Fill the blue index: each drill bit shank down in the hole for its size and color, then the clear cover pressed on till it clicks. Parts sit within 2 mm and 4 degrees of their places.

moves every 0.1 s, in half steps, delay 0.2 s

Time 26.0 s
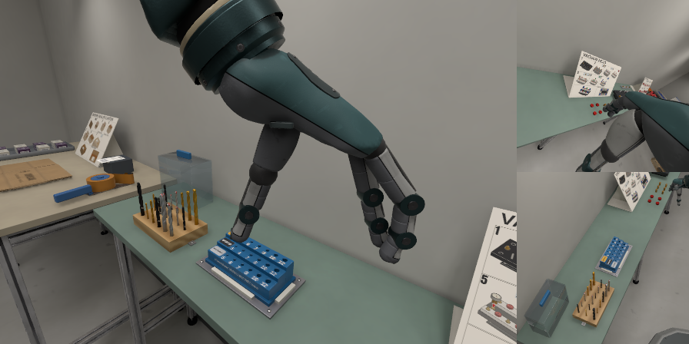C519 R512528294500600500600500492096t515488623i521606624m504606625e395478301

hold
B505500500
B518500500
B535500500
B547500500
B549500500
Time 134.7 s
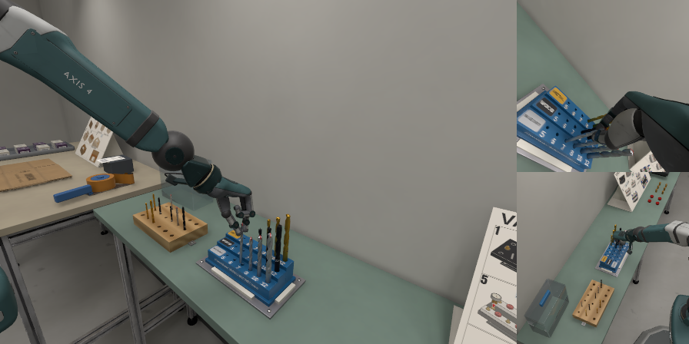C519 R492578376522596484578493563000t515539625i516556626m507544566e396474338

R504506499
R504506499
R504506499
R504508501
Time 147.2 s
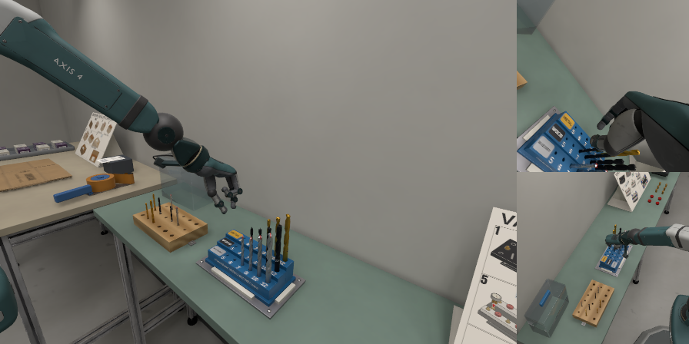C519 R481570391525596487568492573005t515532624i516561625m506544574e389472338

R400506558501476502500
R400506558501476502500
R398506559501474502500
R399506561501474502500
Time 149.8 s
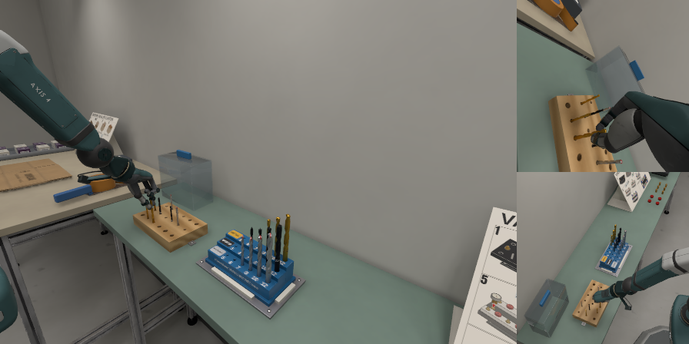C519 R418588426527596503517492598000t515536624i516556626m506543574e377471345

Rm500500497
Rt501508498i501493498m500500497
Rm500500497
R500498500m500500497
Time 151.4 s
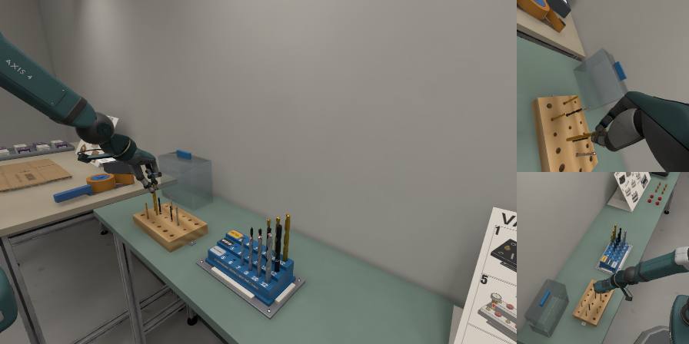C519 R427571422527596500525493596000t515537625i516555626m507544566e372469333

R605488453499526498500
R606490450499526498500
R606490450499526498500
R606492450500524500500
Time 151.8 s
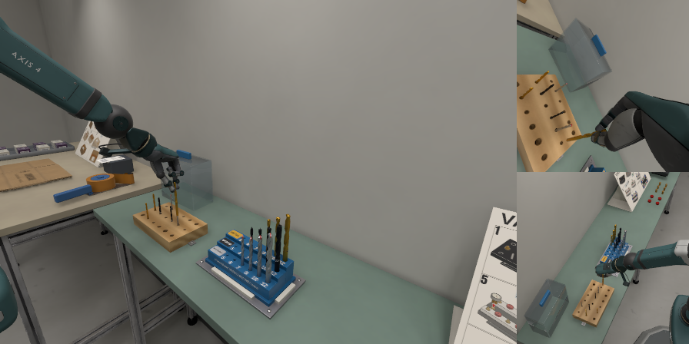C519 R447568413526596495543493590000t515537625i516555626m507544566e375469335

R606492450499524498500
R606492448499522498500
R606494448499522498500
R606496448499520498500
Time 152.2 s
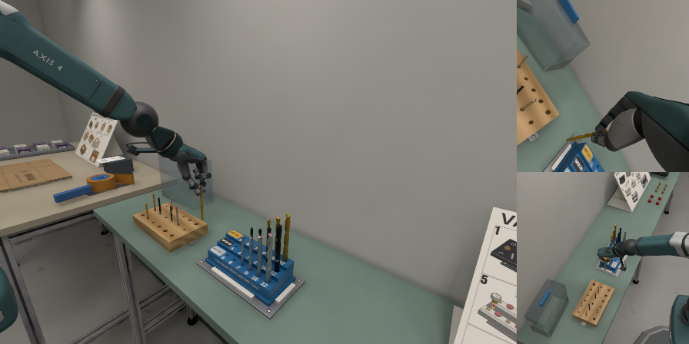C519 R468566404525596491558493581000t515537625i516555626m507544566e382471338

R606498448499520498500
R600502450499518498500
R593508454499516498500
R576518461499512498500
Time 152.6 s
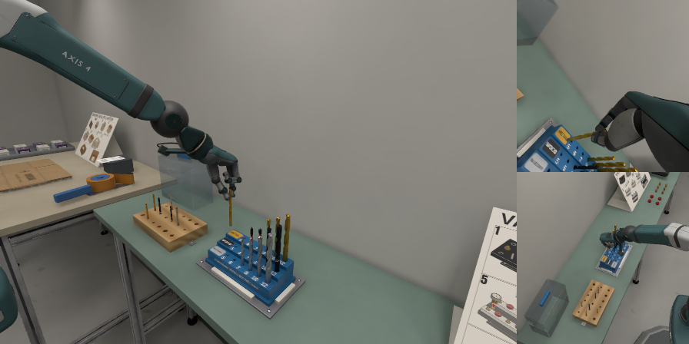C519 R486565396523596488568493573000t515537625i516555626m507544566e390473340

R554528472500508500500
R530530483500504500500
R514526492499502498500
R503516497
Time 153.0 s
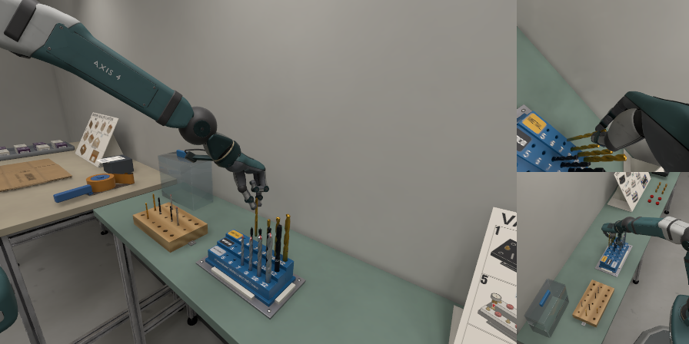C519 R502568389522596485574493567000t515537625i516555626m507544566e400477342

hold
R500502500
hold
hold
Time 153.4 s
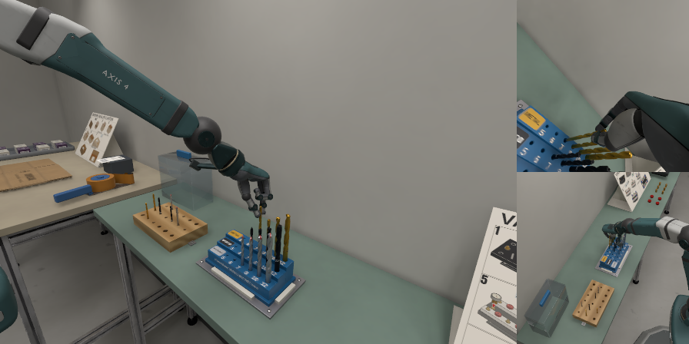C519 R503572388522596485575493566000t515537625i516555626m507544566e403478343

R498504501
R496506499
R498508501
R502508499
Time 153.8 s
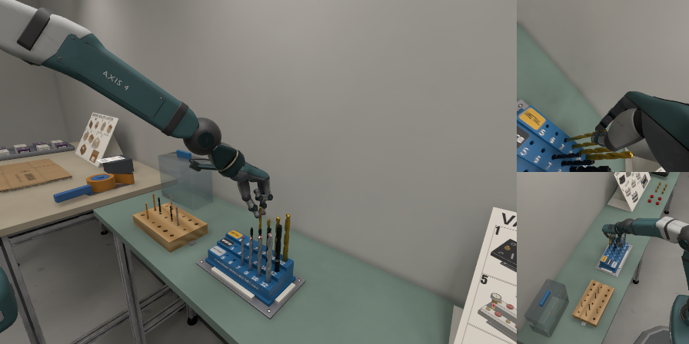C519 R503573388523596485575493566000t515537625i516555626m507544566e403478343

R504508501
R504508499
hold
R500502500
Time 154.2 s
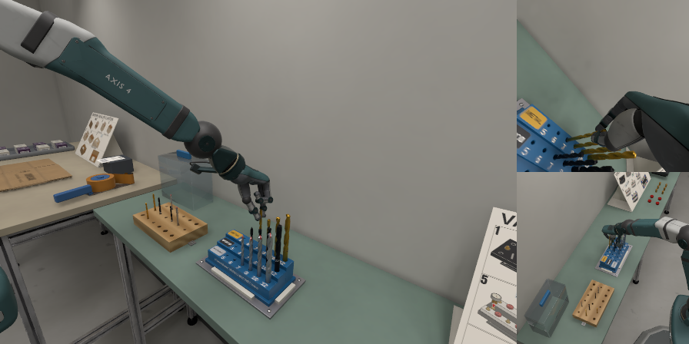C519 R504574388523596485575493566000t515537625i516555626m507544566e404478343

hold
hold
R500506500
R498516499
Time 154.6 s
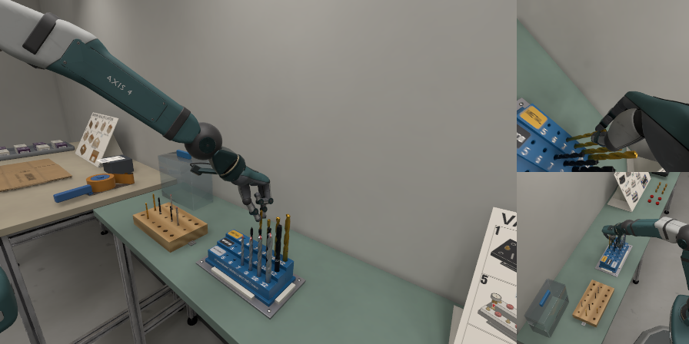C519 R504575388523596485575493566000t515537625i516555626m507544566e404479343

R498522499
R500522500
R500520500
R500516500
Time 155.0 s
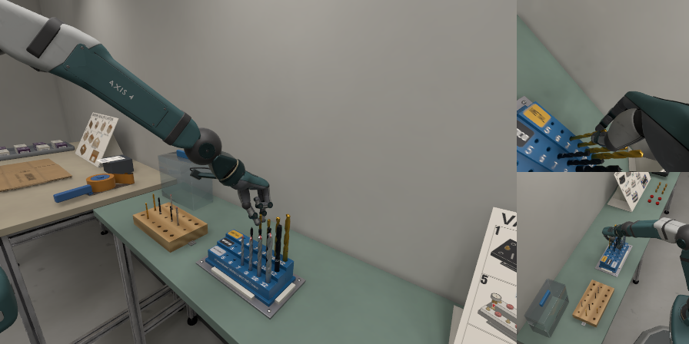C519 R503578388523596485575493566000t515537625i516555626m507544566e405479344

R500508500
hold
hold
Rt500503499i500496499
Rt501500500i500499500
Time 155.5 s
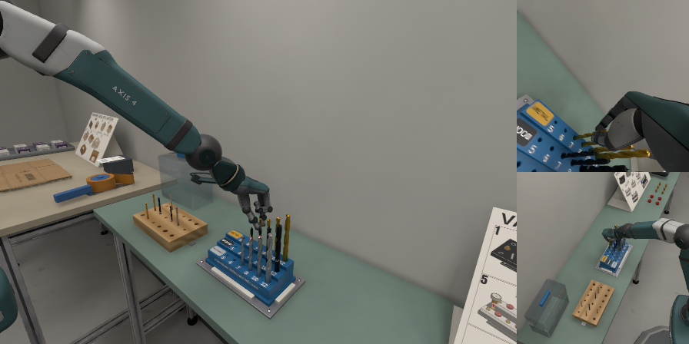C519 R504581388523596485575493566000t515537625i516555626m507544566e407480344

Rt500498500i500502500
Rt500496500i499504500
Rt500495500i499507499m500500502
Rm500499503
Rt500499500i500503500m500498504
Rm500499504
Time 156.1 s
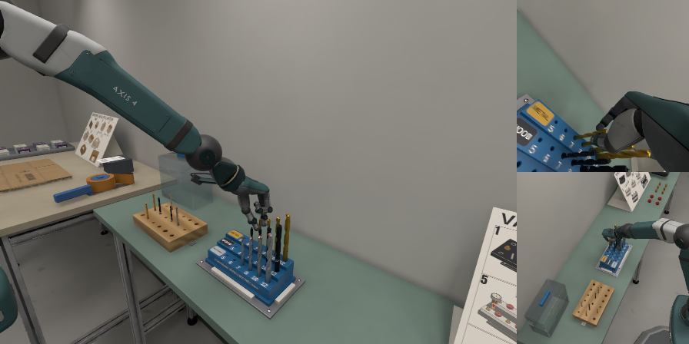C519 R504581388523596485575493566002t515533625i516558626m507544566e407480345

R500492500i500499500m500500502
R500480500m500500502
R498464501m500500502
R496452501
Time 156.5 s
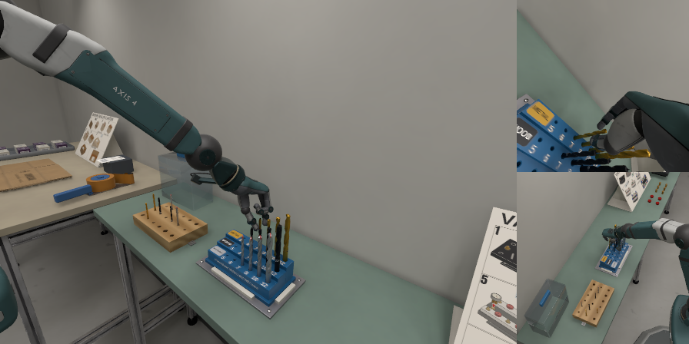C519 R504581388523596485575493566005t515532625i516562626m507542571e407480344

R480452510500496500500m500501502
R453460526500492500500
R426474540500486500500
R408486550500484500500
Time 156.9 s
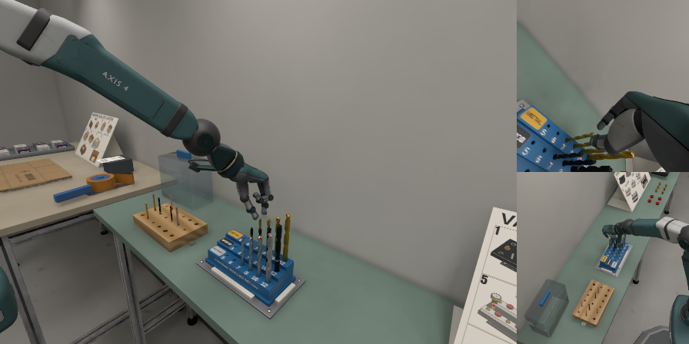C519 R502572388523596485574493567004t515532625i515561626m507542573e402477343

R402498556501480502500
R398504557501480502500
R396508559501478502500
R396510559501476502500
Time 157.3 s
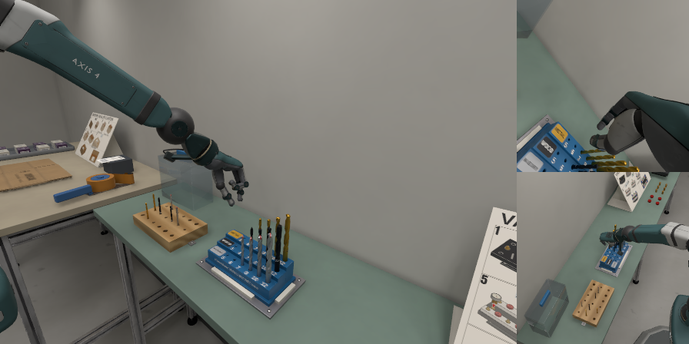C519 R482568399525596488564493576004t515532625i515561626m507543574e388472341

R396512559501476502500
R396516559501476502500
R396524557501474502500
R398536557501474502500
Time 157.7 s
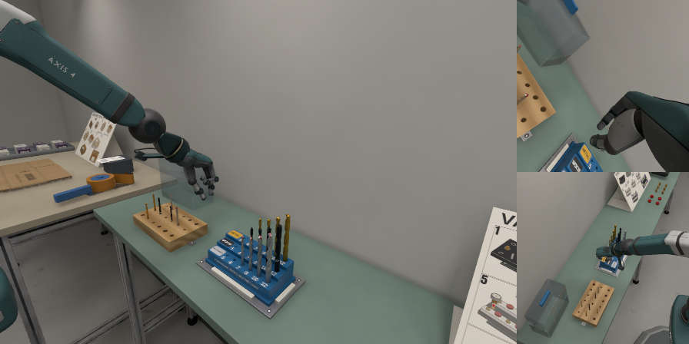C519 R464570409526596492553493584004t515532625i515561626m507543574e382471340

R413550550501478502500
R434566538501484502500
R457570525501490502500
R479564514
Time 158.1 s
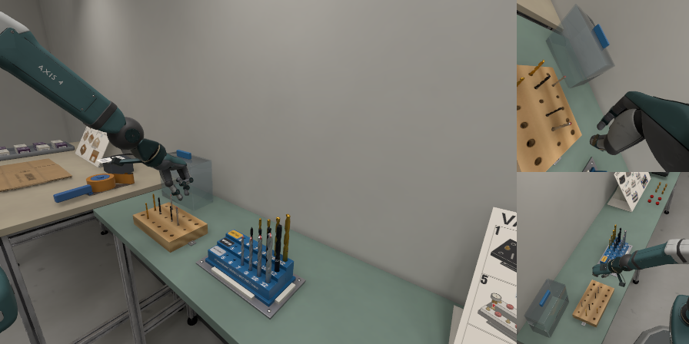C519 R445577419527596496538493592004t515532625i515561626m507543574e380471341

R492548507500498500500
R497534503
R498518501
hold
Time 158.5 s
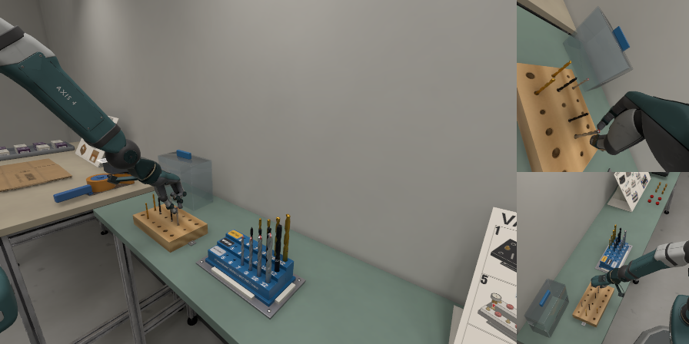C519 R440590422527596497534493594004t515532625i515561626m507543574e384473349

hold
hold
R499500502t500506500i501495500
hold
Rt500506500i501494500
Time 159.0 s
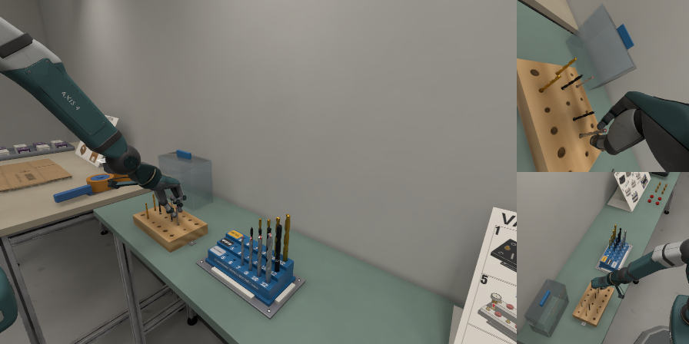C519 R439592422527596497533493594004t515532625i515561626m507543574e386474351

Rt500505500i500494500
Rt500502499i500498499
Rt501505498i501495498m500501499
Rt501506497i501495497m500500497
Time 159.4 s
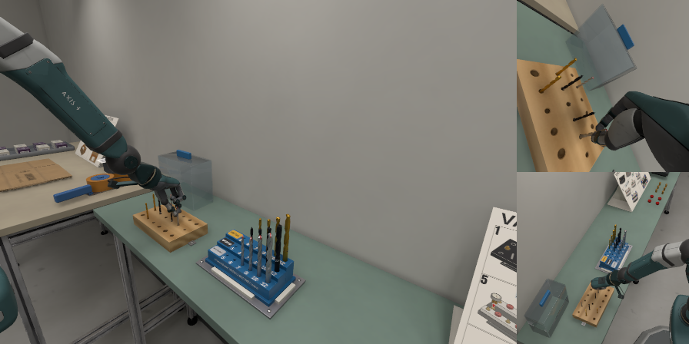C519 R439592422527596498533493594000t515538625i516556626m507543574e386474351

Rt501507498i501494498
R500496500m500500497
R500492500m500500497
R500484500
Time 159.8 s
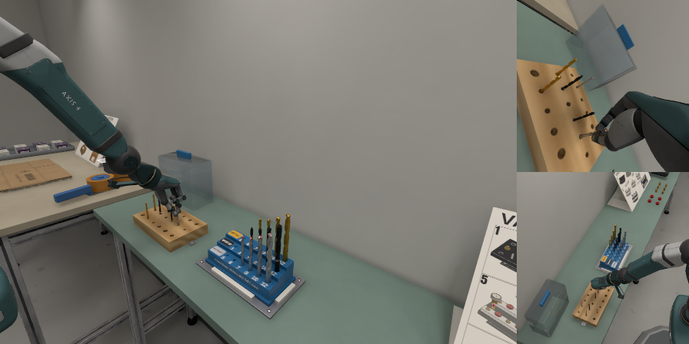C519 R439592422527596498533493594000t515539624i516555625m507543571e386474351

R500478500m500500497
R500464500
R502452499
R508446491500502500500
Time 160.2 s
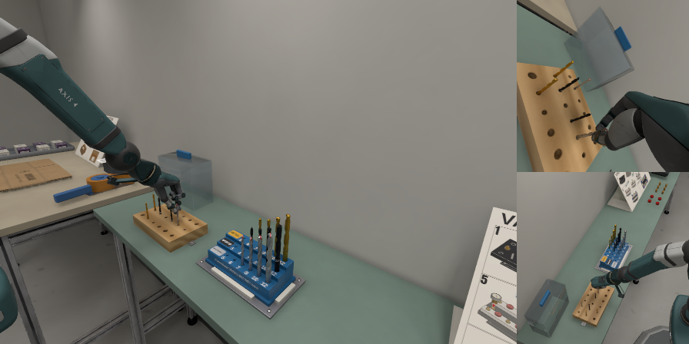C519 R439589422527596498533493594000t515539624i516555626m507543568e383473348

R521450479500508500500
R546458459500516500500
R568468441500522500500
R582480430500526500500
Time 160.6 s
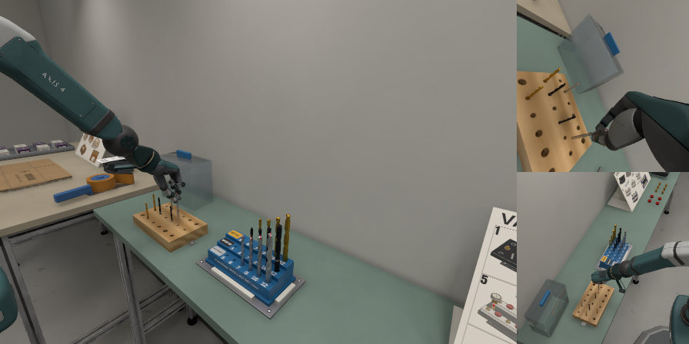C519 R441579421527596497535493593000t515539624i516555626m507543567e379471342

R588486424500526500500
R591494419498526501500
R590496417498526499500
R590500417499526498500
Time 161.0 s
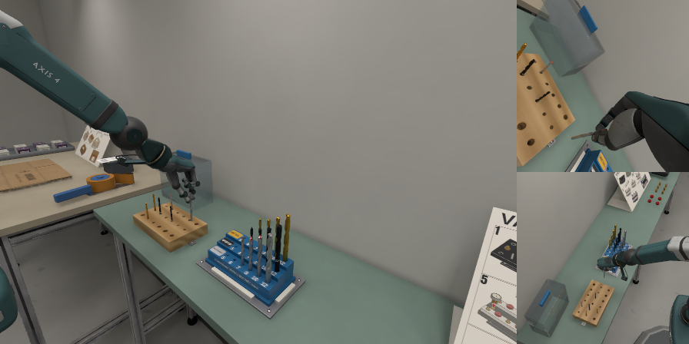C519 R456574408526596493551493586000t515539624i516555626m507543567e380470338

R590504417499526498500
R588510422500524500500
R577516430500522500500
R558526443500516500500
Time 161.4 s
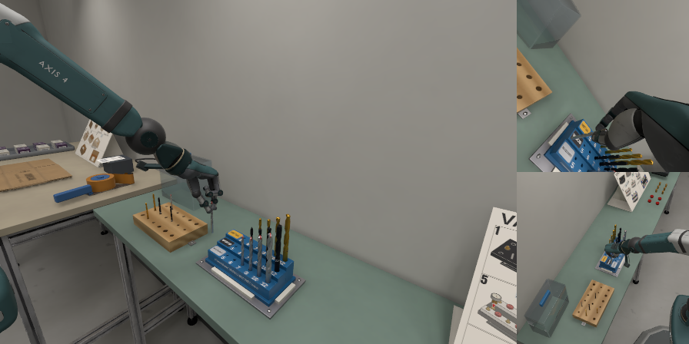C519 R476574390524596488567493573000t515539624i516555626m507543567e387472338

R540532459499510498500
R522532477
R509524489
hold
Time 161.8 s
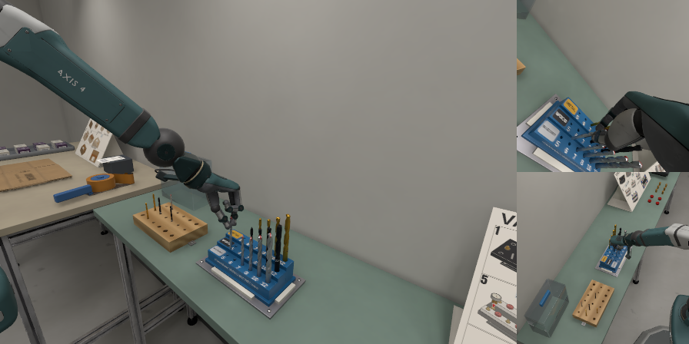C519 R486578381522596486574493566000t515539624i516555626m507543567e393473339

R499504498500500500500
hold
hold
R499500498
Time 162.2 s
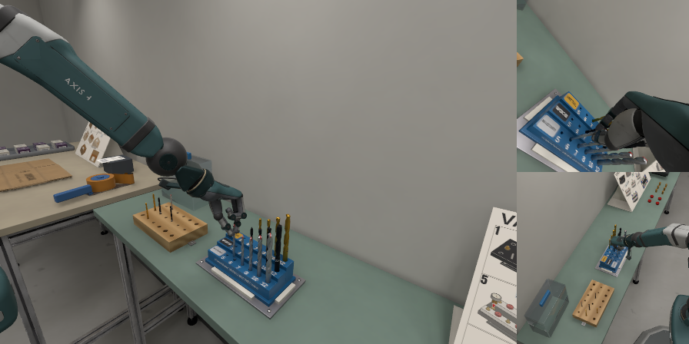C519 R487582380522596485575493566000t515539624i516555626m507543567e395474339

R497500497
hold
hold
hold
R500502500
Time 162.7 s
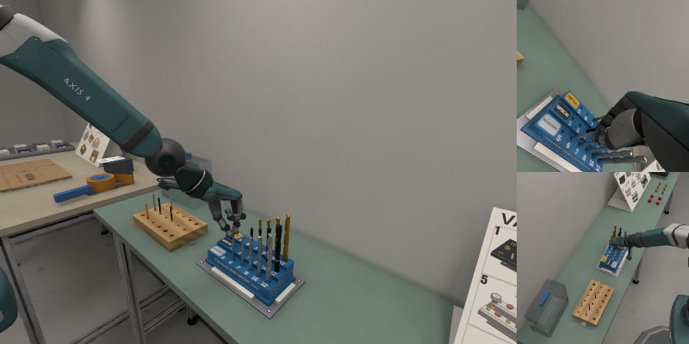C519 R487582380522596485575493566000t515539624i516555626m507543567e395474339

R499504498
R499506498
R504506499
R506506500
R506506500
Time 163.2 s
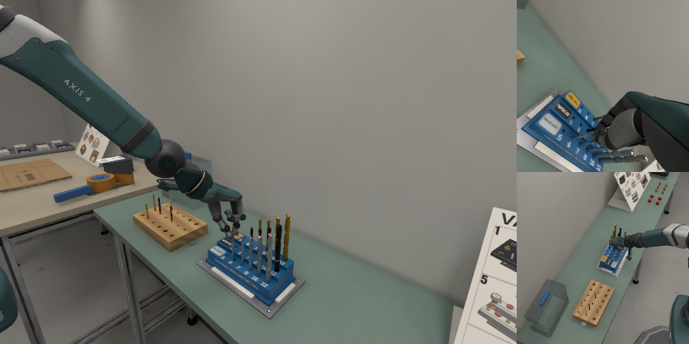C519 R487582380522596485575493566000t515539624i516555626m507543567e395474339

R502506499500500500500
hold
hold
hold
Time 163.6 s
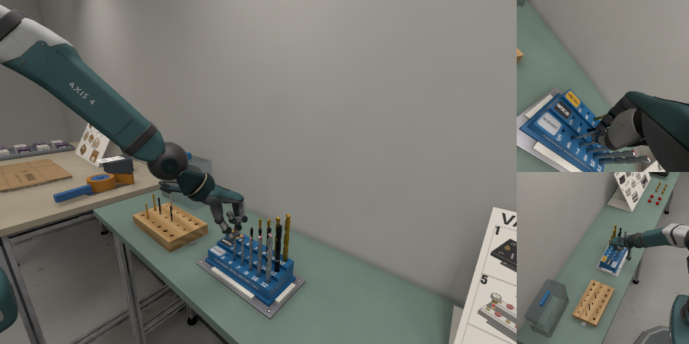C519 R488584380522596485575493566000t515539624i516555626m507543567e397475340

R500508500
R500516500
R501522502
R501522502
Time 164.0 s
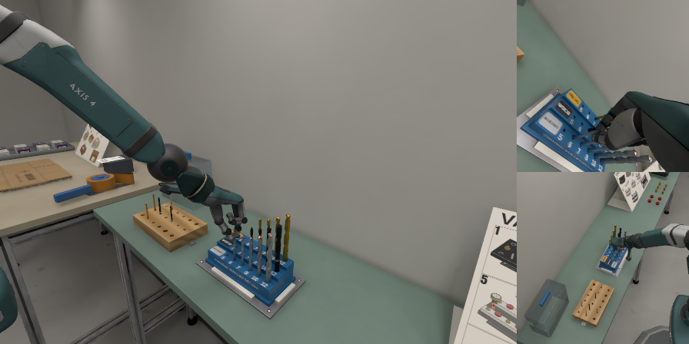C519 R488585380522596485575493566000t515539624i516555626m507543567e397475340

R500520500
R500514500
R500508500
hold
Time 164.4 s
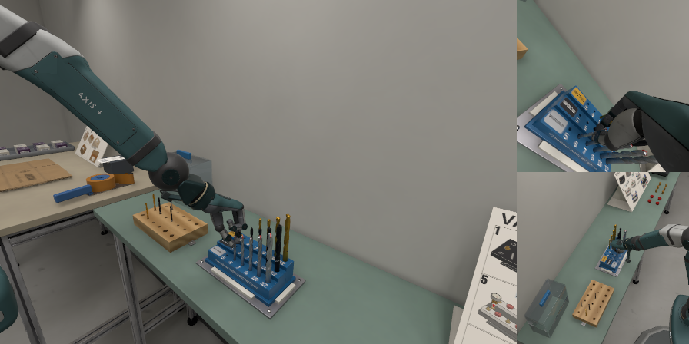C519 R488589380522596485575493566000t515539624i516555626m507543567e400476341

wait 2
Rt500503499i500497499
Rt500501500i500499500
Rt500498500i500502500
Rt500496500i500504500
Rt500495500i499505500
hold
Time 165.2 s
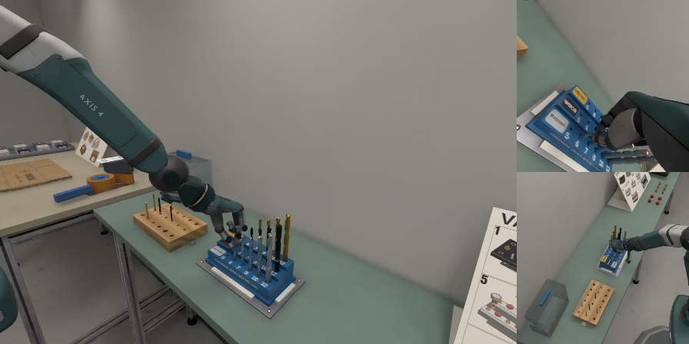C519 R488590380522596485575493566000t515537625i516557626m507543567e401477342

Rm500500502
Rm500500505
hold
Rm499500505
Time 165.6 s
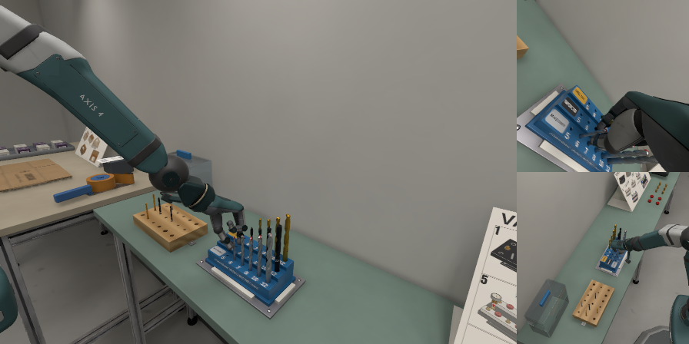C519 R488590380522596485575493566004t515533625i515561626m507543567e401477342

R500494500m499500502
R500482500m500500502
R498466501
R498452501
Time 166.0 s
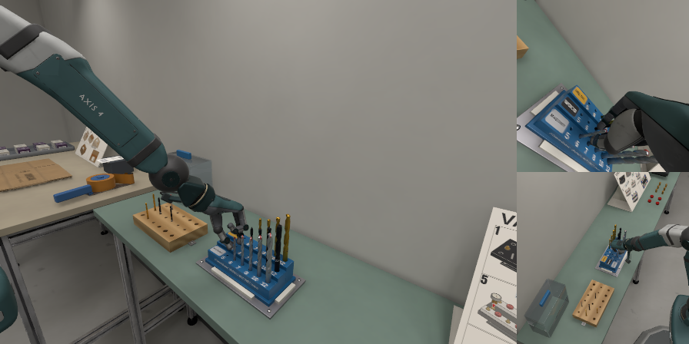C519 R488590380522596485575493566004t515533625i515561626m506543573e400477341

R485450513500496500500
R463456532500490500500
R442470550500484500500
R427480565500480500500
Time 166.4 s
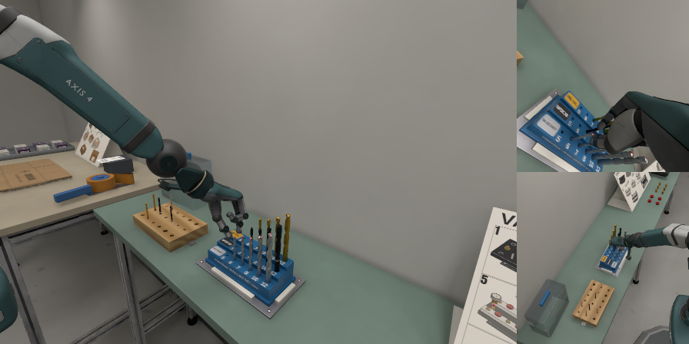C519 R486580382523596485574493567004t515533625i515561626m507543574e392473339

R419490574501478502500
R416496577501476502500
R414500577501474502500
R412502578500474500500
